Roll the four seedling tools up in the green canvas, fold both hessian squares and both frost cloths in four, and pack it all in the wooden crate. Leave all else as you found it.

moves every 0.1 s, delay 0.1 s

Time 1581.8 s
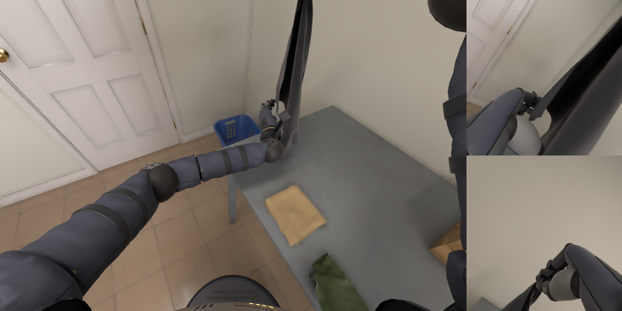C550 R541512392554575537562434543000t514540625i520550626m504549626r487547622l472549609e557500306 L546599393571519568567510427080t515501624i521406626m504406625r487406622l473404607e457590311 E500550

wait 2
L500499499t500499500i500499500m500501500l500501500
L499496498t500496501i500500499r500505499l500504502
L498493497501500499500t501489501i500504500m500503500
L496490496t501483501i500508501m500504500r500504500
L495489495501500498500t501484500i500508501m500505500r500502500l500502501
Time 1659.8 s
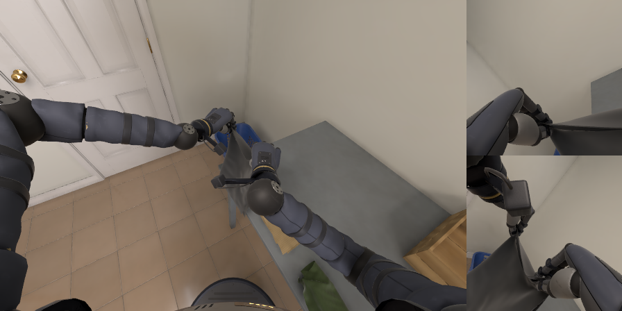C550 R521610345507586550513449585000t515539626i524553626m504553627r487547622l472549610e578623272 L502611381534583545451556434000t514461625i520449626m504450626r488453622l472451609e407546313 E500550

R522511511 L522511511
R523512512501499500500 L522512511e526508509
R523514512502499500500 L522513512e528508509
R523515511502499499500 L522514512e526512507
R522515511 L522514511e523517505
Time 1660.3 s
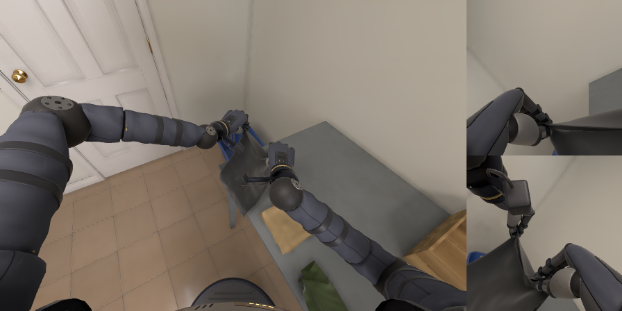C550 R534618352507585552511447584000t515539626i524553626m504553627r487547622l472549610e592620267 L514618388534583545451556434000t514461625i520449626m504450626r488453622l472451609e422552319 E500550

R521514511501499500500e522492493 L521514511
R521513511501498500500 L521513512
R521513511501499500500 L521513511
R520514510501499500500 L520514510
R520513509 L519512510
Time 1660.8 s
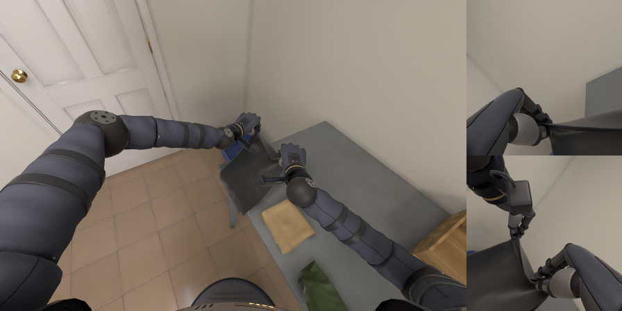C550 R546626358506584554509446584000t515539626i524553626m504553627r487547622l472549610e603615262 L526626394534583545451556434000t514461625i520449626m504450626r488453622l472451609e435561321 E500550

R519513509 L518512510
R518513510501499500500 L518513510
R518513510 L518512510
R517512508e509494498 L516511508
R514510507e507494499 L514510507
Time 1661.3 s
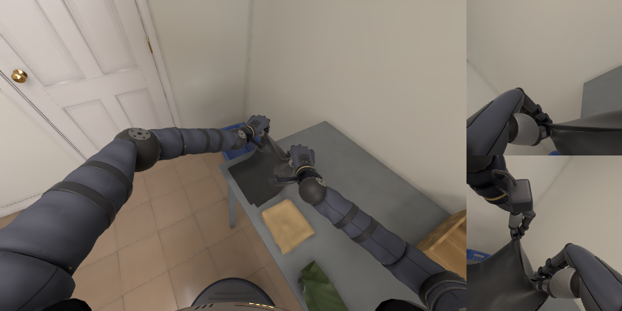C550 R557633364505583555508445583000t515539626i524553626m504553627r487547622l472549610e609611259 L537633400534583545451556434000t514461625i520449626m504450626r488453622l472451609e452573319 E500550

R510507505e504496499 L510508506e518515493
R507505503 L507505504e512512494
Le505507497
R501500500 L501500500
hold
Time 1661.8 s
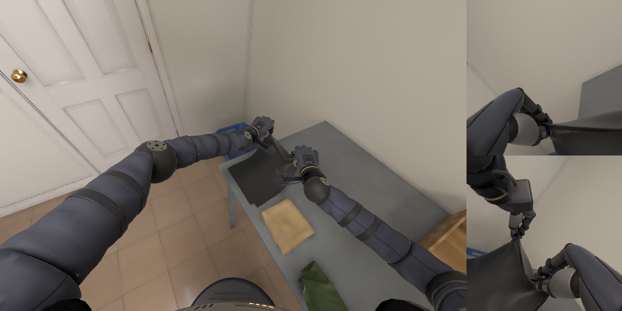C550 R560636366505583555508445583000t515539626i524553626m504553627r487547622l472549610e611610259 L541636402534582545451557434000t514461625i520449626m504450626r488453622l472451609e458578316 E500550

R500500500
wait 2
R495501497501500500500 L495501498
R490503494502500500500 L490503495e485504501
R485505491502500500500 L485505492e477509499
R482507489502500499500 L482508490501500499500e475511498
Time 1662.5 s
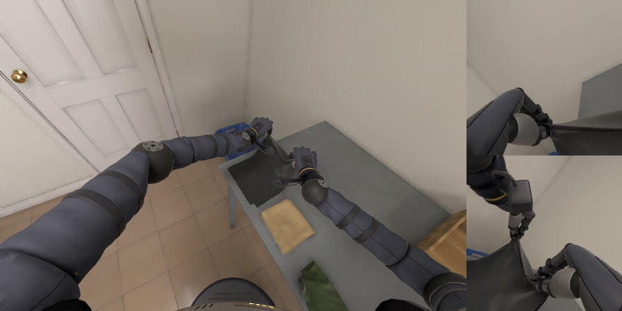C550 R558637365505582556508443582000t515539626i524553626m504553627r487547622l472549610e609612258 L539637401534582545451557434000t514461625i520449626m504450626r488453622l472451609e454579316 E500550

R482510489503499499500 L481510489e475512496
R482513489503499500500 L482512489502500499500e477515494
R482515489503499500500 L483514490503500498500
R483517489503499500500 L483516490502500498500
R483517490503499500500 L482517490502500498500
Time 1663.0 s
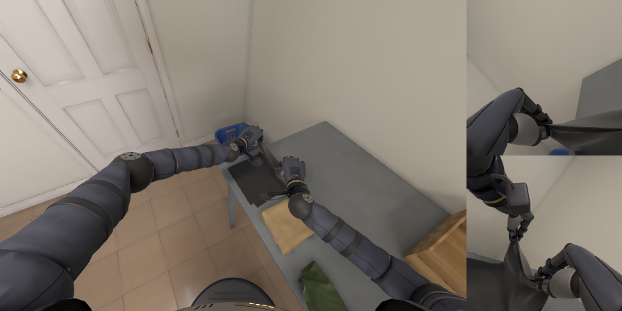C550 R549643359505579561507439579000t515539626i524553626m504553627r487547622l472549610e602618253 L529643395535580548452560435000t514461625i520449626m504450626r488453622l472451609e441587313 E500550

R483517490503499500500 L483517491503500498500
R485516490503500500500 L484517491503500498500
R485515491502500500500 L485516491502500498500
R485515491502500499500e489506496 L485515491502500498500
R486514491502500499500 L486514491502500498500
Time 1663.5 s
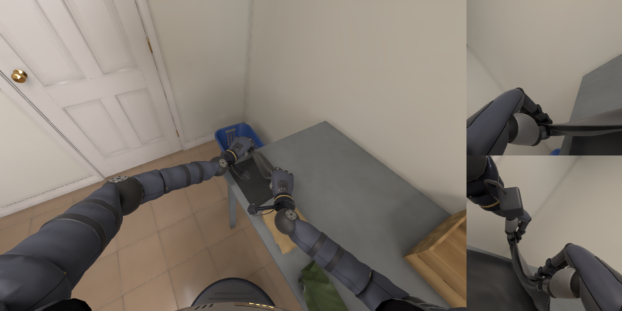C550 R540652354505576565506435576000t515540626i524553626m504553627r487547622l472549610e594623248 L520652390538577552455564438000t514461625i520449626m504450626r488453622l472451609e434599305 E500550

R487514492502500500500 L486514492502500498500
R487514492 L487513493502501498500
R488512492501500500500 L488513493502500499500
R489511493501500500500 L489511494502500499500
R490510494501500500500 L490510494
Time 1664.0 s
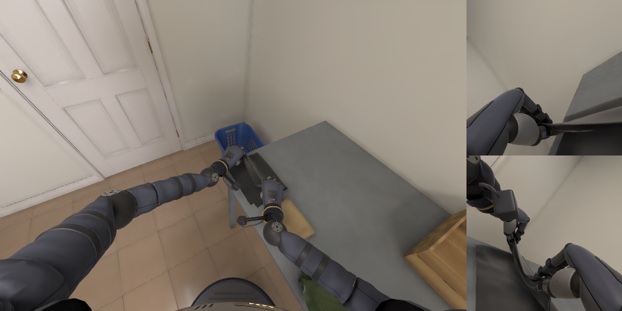C550 R532659349505574567506432574000t515540626i524553626m504553627r487547622l472549610e588626245 L513659386540573555456568441000t514461625i520449626m504450626r488453622l472451609e429604299 E500550

R490509495501500500500 L490509494
R491509494501500500500 L490509495
R491508494 L491508495
R491507495501500500500 L492508495501500499500
R492507495 L492507496
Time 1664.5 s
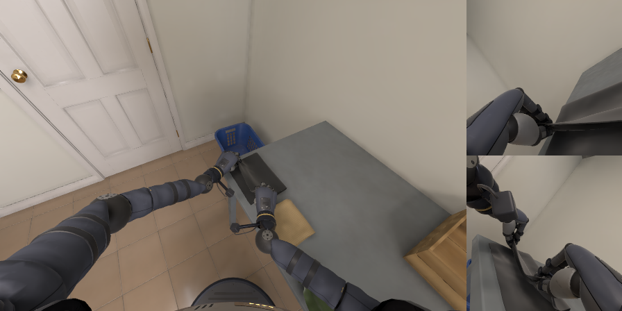C550 R526665346505572569506431572000t515540626i524553626m504553627r487547622l472549610e582628244 L507665383541572555457569442000t514461625i520449626m504450626r488453622l472451609e426605297 E500550

R492507495501500500500 L492507496
R493507496 L492506496
R494505497 L493505497
R495504497 L495504497
R496503498 L497503498
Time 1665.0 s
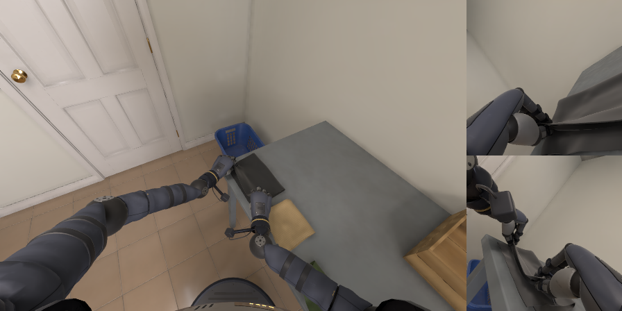C550 R523668344506571570506430571000t515540626i524553626m504553627r487547622l472549610e579629243 L503668381542572556458570442000t514461625i520449626m504450626r488453622l472451609e424606296 E500550

R498502498501499500500 L498502499
R499500499
R500500500500500500500
hold
hold
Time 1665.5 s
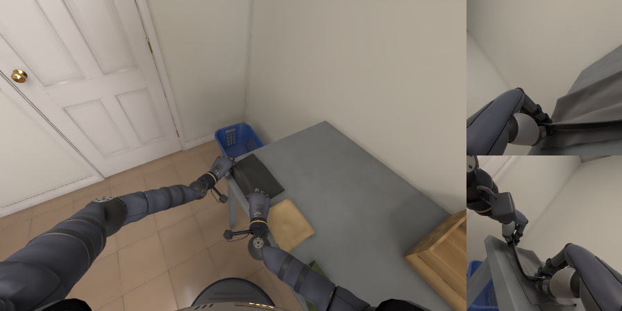C550 R522669344505571570505429571000t515540626i524553626m504553627r487547622l472549610e578629243 L502669380542572556457570442000t514461625i520449626m504450626r488453622l472451609e424606296 E500550

R499501498 L499500498
R498501497 L497501497
R497501497t502519493i496490496m500494496r500502500l500502500 L497501498t503481493i500509496m501504497r500497500l500498500
R498499498499500500500t501509497i497495498m500497498r500505500l500504500 L498500499t502491497i501503499m500500499r500495500l500496500
R499498499t501495498i498506499m500506498r500509500l500511500 L499498499499500501500t501504499i501491500m500491499r500488500l502492500
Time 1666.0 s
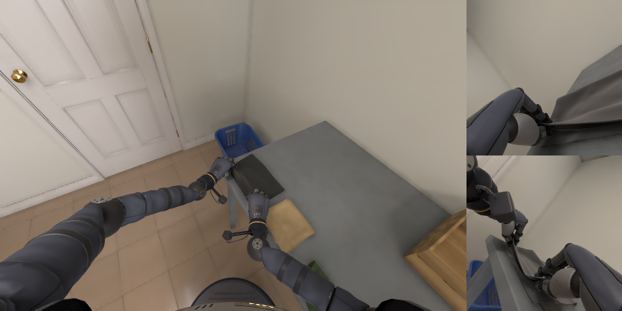C550 R521669343505571570505430571000t514540626i523554627m503553627r487548622l472550610e578630243 L501669379542572556458570442000t514461625i521448626m504449626r488452622l472450609e423606296 E500550

R500498500499500500500t501500499i498500499m501501499r500506500l500505500 L500497500t501500499i500498499m500496499r500494500l500495500
R500497501499500500500t501492498i498509498m501509499r501509500l500509500 L501497501499500501500t501509499i500488499m500489499r500489500l500490500e499496503
R500497501498500500500t500496500i499504500m500503500r500505500l500504500 L501498501t500504500i500497499m500496500r500496500l499494500
R500497501498501500500t500490500i500510500m500509500r500510500l499510500 L501497500499500501500t500510500i500492500m500492501r500491500l500490500
R500497500498502500500t500496500i501504500m500504500r500505500l501506500 L500498499498500501500t500505500i500497500m500496500r500496500l500494500
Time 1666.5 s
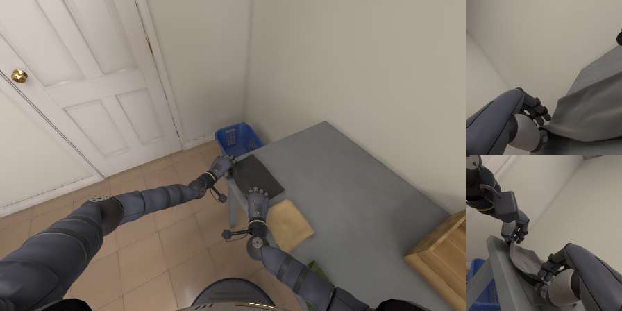C550 R521668343505573568505432573012t515533624i520561625m504560625r487560622l472562610e578630242 L501668380540573555456568441013t515467624i521439625m504439625r488439622l472438609e421605296 E500550

R499497498498504501500t500492500i501508500m500508500r500509500l501508500 L499497498498500501500t500508500i500493500m500493500r500492500l500492500
R499497497497506501500t500497500i500503500m500503500r500503500l501503499 L498497497498500502500t500503500i500497500m500497500r500497500l500497500
R499497496496506500500t500492500i500507500m500507500r500507500l500507499 L497497497498500502500t500507500i500493500m500493500r500493500l500493500
R499497496496506500500t500497500i500503500m500503500r500503500l500504500 L497498497497500502500t500504500i500496500m500496500r500497500l500496500
R498497496497506501500t500493500i500507500m500507500r500507500l500508500 L498497496497500502500t500507500i500493500m500493500r500493500l500493500
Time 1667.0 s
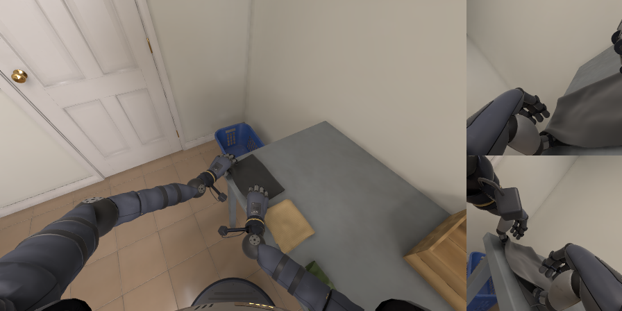C550 R520667341511577563513436576031t515524624i521570625m504570625r487571622l473572609e573631240 L500667378538577551454564438032t515476624i521430625m504430625r488429622l472427610e418604295 E500550

R498497495496506501500t500496500i500503500m500503500r500503500l500503500 L497497495498500502500t500504500i500496500m500497500r500497500l500497500
R497497490494505501500t500492500i500507500m500507500r500507500l500507500 L494497492497498502500t500507500i500493500m500494500r500493500l500494500
R496496487493503501500t500497500i500503500m500503500r500503500l500503500 L492496488496497503500t500504500i500497500m500497500r500497500l500497500
R497491487494501501500t501495500i500505500m500506500r500505500l500505500e499500494 L489492486496497503500t500505500i500495500m500495500r500495500l500495500
R499485489494500501500m500503500e503500495 L486487485496497502500
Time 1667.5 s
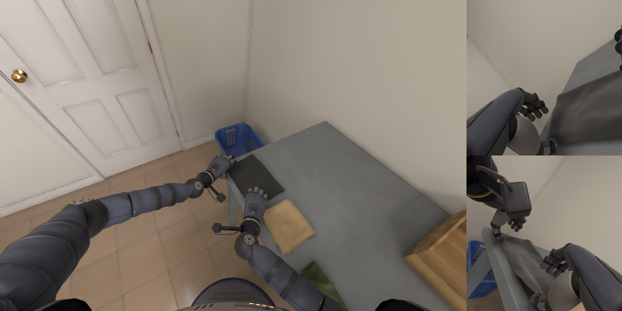C550 R519665336514583554521445581046t514516624i521578625m504577625r487578622l472580609e569631237 L497665374533582548454558433047t515484624i521422625m504422625r488422622l472420610e411601294 E500550

R500481490493499502500t500496500i500503500m500503500r500503500l500503500 L484484485496497502500t500503500m500497500r500497500l500497500
R501478491493497502500i500502500m500502500r500502500 L483482484497496502500i500498500m500498500
R501477493493497501500l500501500 L483482485497496502500i500499500
R501479494494498501500 L485484487497497501500
R501484496496498501500 L489487491498498501500
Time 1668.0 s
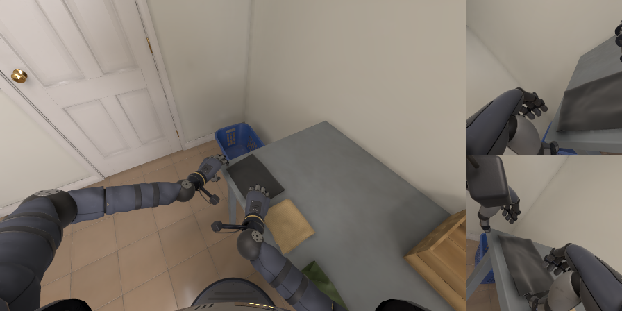C550 R519655331510589544519455587054t515512624i521581625m504582625r487582622l472584609e570631235 L488657366527585545456552427054t514487624i521419625m504419625r488418622l472416610e400592294 E500550

R501490497497498501500 L492492494499499501500
R501495499 L496495497
hold
R500499500 L500500500
hold
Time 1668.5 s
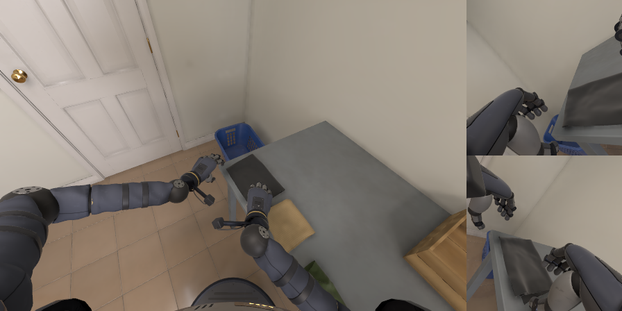C550 R519650329508591540518459590054t515512624i521581625m504582625r487582622l472584609e571631235 L484653362525586544457550425054t515488624i521419625m504418625r488418622l472416610e396588293 E500550

E498500
E482499
E454498
E420497
E391496
E374495
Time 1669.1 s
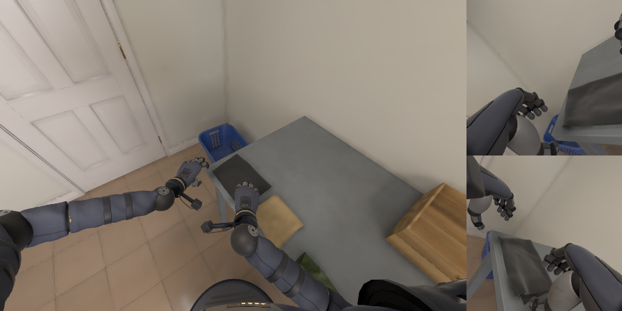C549 R498650331499591541497459591054t515512624i521581625m504582625r487582622l472584609e569631250 L456653355515586548475550417054t515488624i521419625m504418625r488418622l472416610e385589268 E487549

E373495
E388495
E417497
E452498
hold
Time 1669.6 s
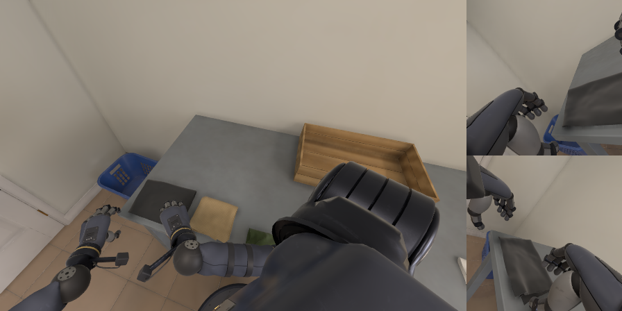C548 R444650311476591533446459574054t515512624i521581625m504582625r487582622l472584609e549631285 L396653308485586548526550418054t515488624i521419625m504418625r488418622l472416610e387589196 E453548

hold
hold
hold
hold
hold
Re498499509
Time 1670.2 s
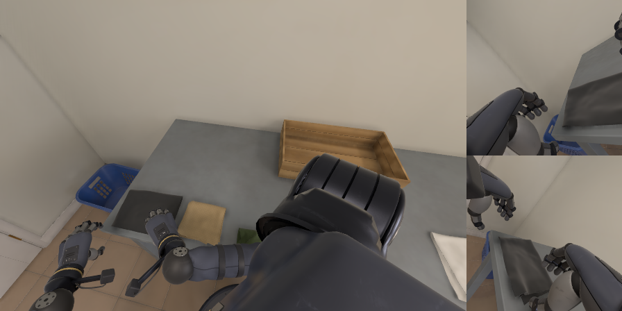C548 R440650309474591532443459571054t515512624i521581625m504582625r487582622l472584609e546631287 L393653303483586547530550419054t515488624i521419625m504418625r488418622l472416610e389589190 E450548

Re494497529
Re490494545
Re486490549
Re484487547
Re481485543
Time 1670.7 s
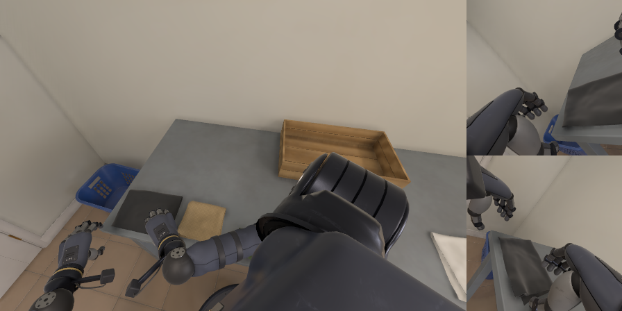C548 R440650308474591532443459571054t515512624i521581625m504582625r487582622l472584609e542629304 L393653303483586547530550419054t515488624i521419625m504418625r488418622l472416610e389589190 E450548

Re479483540
Re477481538
R500500500e476479535
Re474477531
Re473476528
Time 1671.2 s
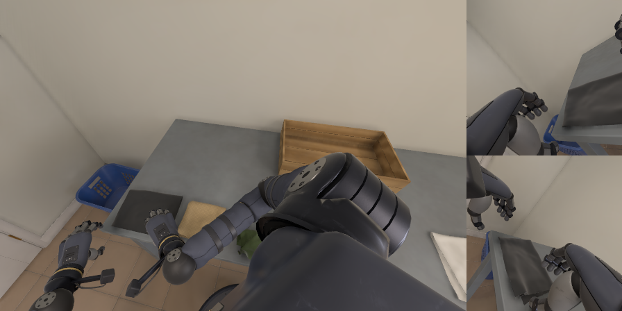C548 R440650308474591532443459571054t515512624i521581625m504582625r487582622l472584609e528616329 L393653303483586547530550419054t515488624i521419625m504418625r488418622l472416610e389589190 E450548

Re472475525
Re471474522
Re470473519
Re469472516
Re469471513
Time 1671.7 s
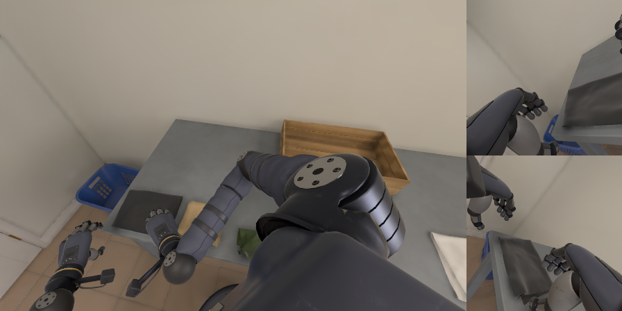C548 R440650309474591532443459571054t515512624i521581625m504582625r487582622l472584609e512602341 L393653303483586547530550419054t515488624i521419625m504418625r488418622l472416610e389589190 E450548

Re468471509
Re467470506
Re467469503
Re478479501
R500500500
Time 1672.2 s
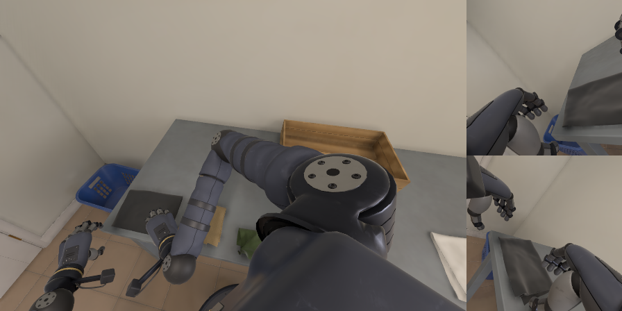C548 R440650309474591532443459571054t515512624i521581625m504582625r487582622l472584609e498588344 L393653303483586547530550419054t515488624i521419625m504418625r488418622l472416610e389589190 E450548

hold
hold
hold
R497496506498504499500 L497499498
R494492513496508497500t500501500r500499500l500499500 L495498495500501500500
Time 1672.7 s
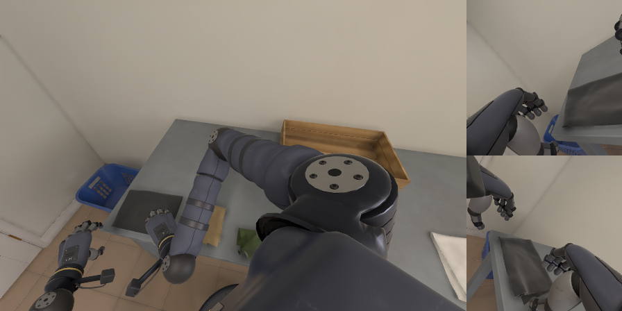C548 R440650310476592531444460573054t515512624i521581625m504582625r487582622l472584609e496586345 L392653303483586547530550419054t515488624i521419625m504418625r488418622l472416610e389589190 E450548

R491488520495511496500i500499500m500499500e503489507 L493496493501502500500e498494492
R488487524494513496500m500500501l500498500e502488507 L491496491502502501500e498494489
R487488527493515496500t500506500i500497500m500499500r500499500l500499500e503490507 L490496491502503501500e499496488
R487490528492515496500t500502500i500498500m500498500l500499500e503492506 L491497491501503500500e500498487
R486493528493515497500t500506500i500497500e502494504 L492498492501502500500
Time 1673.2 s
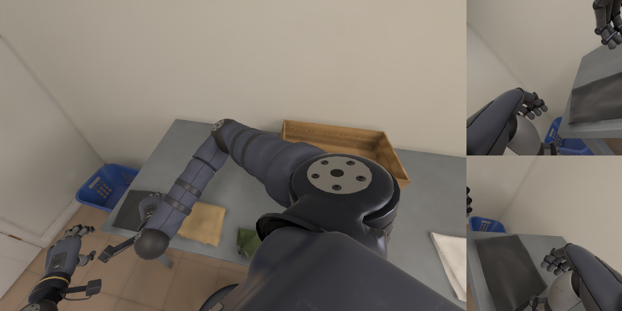C548 R434644323490597523462475589049t515516624i521579625m504581625r487580622l472582609e498581348 L388651298484585550526553419054t515488624i521419625m504418625r488418622l472416610e388586184 E450548

R486496528494515498500t500499500i500499500m500498500r500499500e499496501 L494499493501503500500
R486500527494514498500i500501500 L494499493501503500500
R486503527494514498500i500501500l500499500 L495500493501502501500
R486506526493514499500 L495500494501502500500
R486508525494513499500 L495500495501502500500
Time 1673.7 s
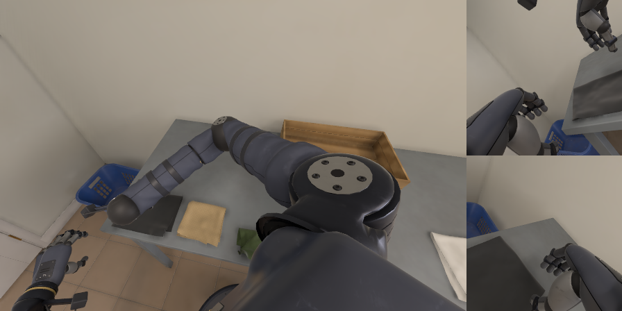C548 R426645338499599512488488599048t515515624i521579625m504579625r487580622l472581609e497581348 L385651295486584552522554419054t515488624i521419625m504418625r488418622l472416610e390587179 E450548

R486512525494513500500 L496500495501502500500
R487514524494513500500i500499500r500499500e490503493 L497500496501502500500
R488515522495511500500e489503492 L498500496501502500500
R488515519497510501500e490506490 L498500497
R491514514498508501500e492505491 L499500498501501500500
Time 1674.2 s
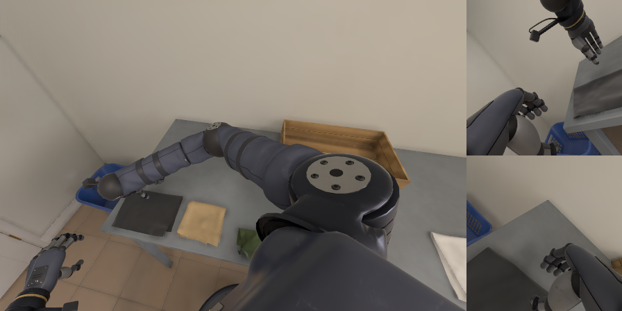C548 R419653350501600502511498599048t515515624i521578625m504579625r487579622l472581609e491583343 L383651292488583554519555419054t515488624i521419625m504418625r488418622l472416610e391589175 E450548

R494510510498505501500
R498506505499502501500
R500502501
hold
hold
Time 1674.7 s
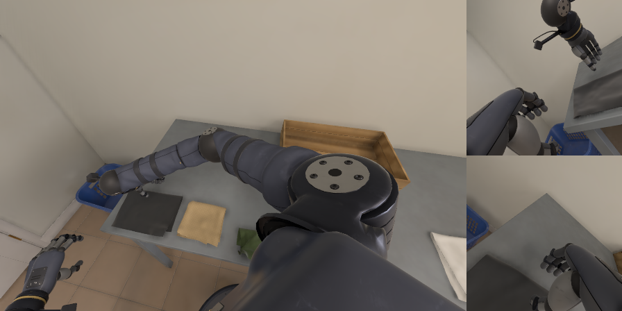C548 R418656352500600500516500599048t515515624i521578625m504579625r487579622l472581609e490584341 L383651292488583555518556419054t515488624i521419625m504418625r488418622l472416610e392590174 E450548

R500504501499500500500t500501500m500499500r500499500l500499500
R501510503r500498500l500498500
R501515504498500501500t500506500i500497500m500498500
R501518505497500501500t500503500m500497500r500497500l500497500
R502519506497500500500t500504500
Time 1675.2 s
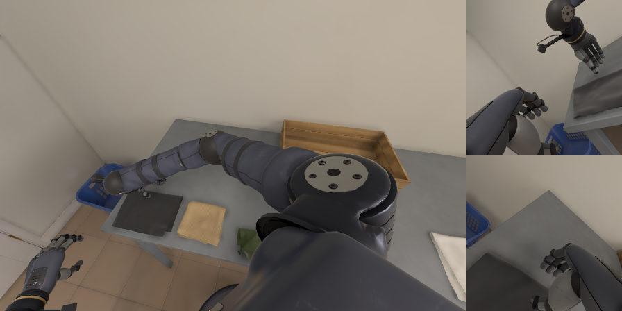C548 R418662354500600496516504599042t515519624i521576625m504577625r487577622l472579609e490587340 L383651292488583555518556419054t515488624i521419625m504418625r488418622l472416610e392590174 E450548

R502519505497500501500t501510498i500494499m500496499
R501515504498500501500t500503500i500498500m500499500
R501512502499500500500t500497500i500501500
R500509500
R500507500t500497500i500501500m500499500r500499500l500499500
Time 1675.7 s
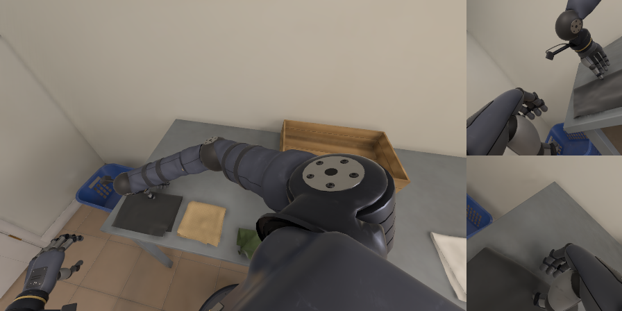C548 R418670355499600493516507598038t515521624i521574625m504574625r487575622l472577609e490590338 L383651292488583555518556419054t515488624i521419625m504418625r488418622l472416610e392590174 E450548

R500506500i500499500
R500506499t500503500i500497500m500496500r500496500l500496500
R500504498499500501500i500499500m500499500
R500501497498500501500t500509499i500496500m500498500r500495500l500495500
R500499497498500500500t500503500i500496500m500496500r500496500l500496500
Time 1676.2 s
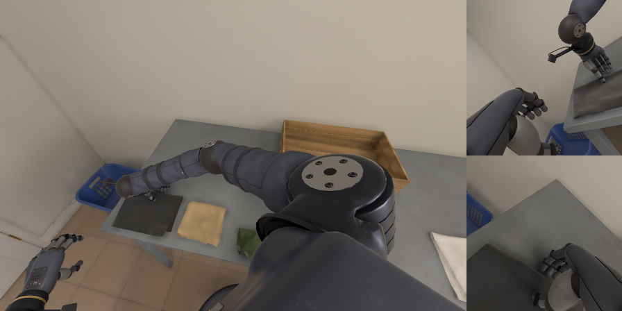C548 R418672355499600492516508598034t515523624i521572625m504572625r487571622l472573609e490592337 L383651292488583555518556419054t515488624i521419625m504418625r488418622l472416610e392590174 E450548

R500500497498500500500t500502500i500496500m500495500r500494500l500495500
R499500497t500502501i500496500m500495500l501496500
R499500498499500500500i500496500m500495500r500494500l501495500e498497501
R499499498499500500500t500503500i500496500m500495500l500495500
R500499498t500505500i500496500m500495500r500494500l500495500
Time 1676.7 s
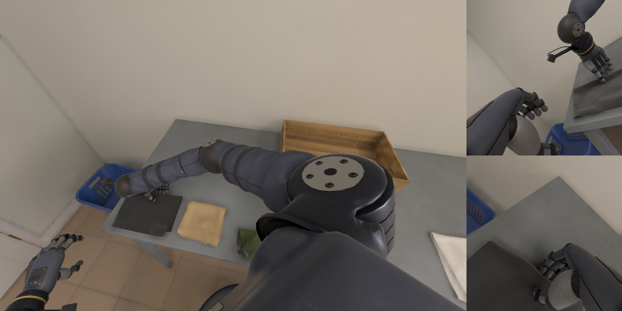C548 R418672353499599489516511598021t515528624i521565625m504564625r487562622l473565609e490591337 L383651292488583555518556419054t515488624i521419625m504418625r488418622l472416610e392590174 E450548

Ri500496500m500495500l500495500
Rt500504500i500495500m500495500
R500501499t500505500i500495500m500494500r500495500l500495500
Rt500505500i500495500m500494500r500494500l500495500
R500500499t500506500i500495500m500494499r500494500l500495500
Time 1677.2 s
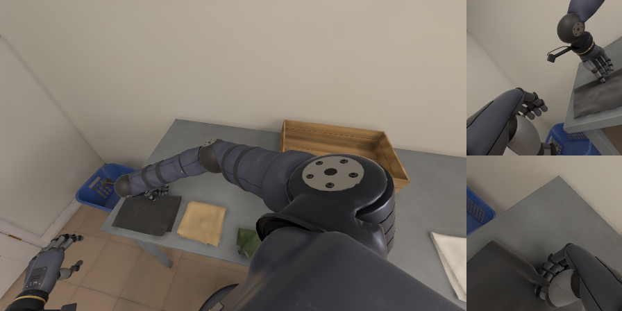C548 R418672353499599489516511598009t516534625i521558626m504557626r487555622l472557609e490591337 L383651292488583555518556419054t515488624i521419625m504418625r488418622l472416610e392590174 E450548

Rt499506500i500495500m500493499r500494499l500495500
Rt499508499i500494500m500493499r500494499l500495500
Rt499504499i500493499m500493499l500495500
Ri500491498m500493498
Rt500509497i499494498m500497498
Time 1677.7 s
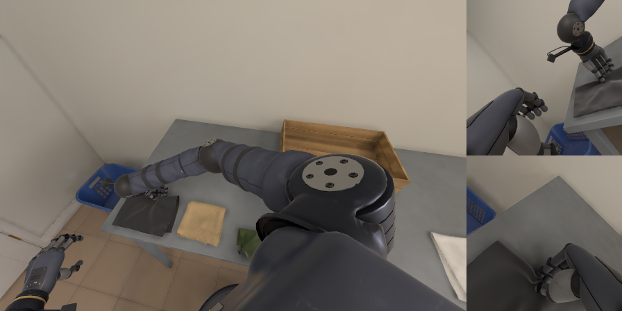C548 R418672353499599489516511598001t516536626i521554626m504551627r487548621l472550609e490591337 L383651292488583555518556419054t515488624i521419625m504418625r488418622l472416610e392590174 E450548

Rt501519494i499491496m501496497
Rt502527490i499488495m501494496
Rt502528489i499486494m501492496
hold
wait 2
R500497500
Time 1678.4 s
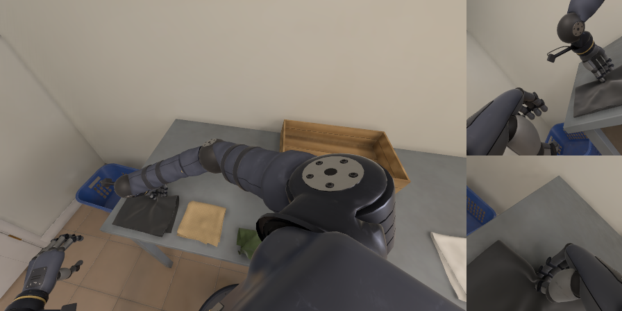C548 R418672353499599489516511598000t517538625i523554626m503552627r487547621l472549609e490591337 L383651292488583555518556419054t515488624i521419625m504418625r488418622l472416610e392590174 E450548

R500494500501500500500
R500490501502500500500
R500486501503500500500
R500484501503500499500
R501483500503500499500i497485494
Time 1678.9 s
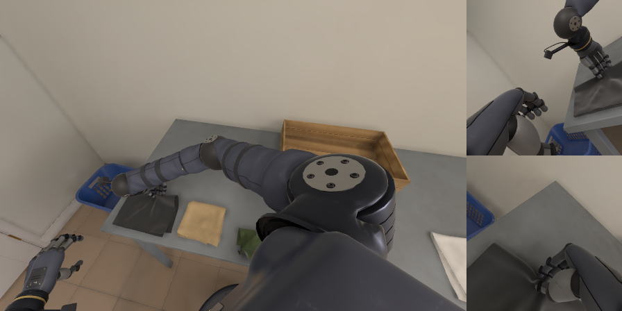C548 R418667353499600492516508598000t517538625i523554626m503552627r487547621l472549609e490589339 L383651292488583555518556419054t515488624i521419625m504418625r488418622l472416610e392590174 E450548

R501482499503500500500
R500481498503500500500
R499479497503500499500
R499479496504500499500e497489504
R500480495504500499500
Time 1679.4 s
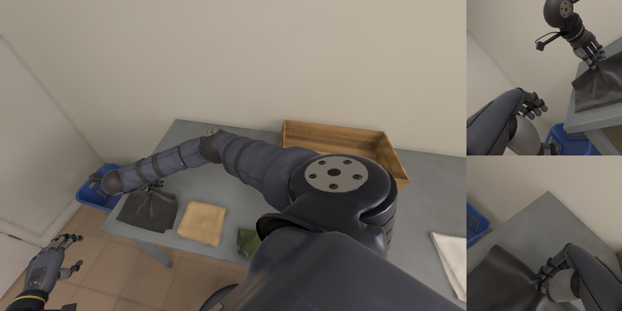C548 R418656352500600498516502599000t516539625i521554626m503552627r487547621l472549609e491586341 L383651292488583555518556419054t515488624i521419625m504418625r488418622l472416610e392590174 E450548

R500481495503501499500
R500485496502501499500
R500489497
R500494499501500500500
hold
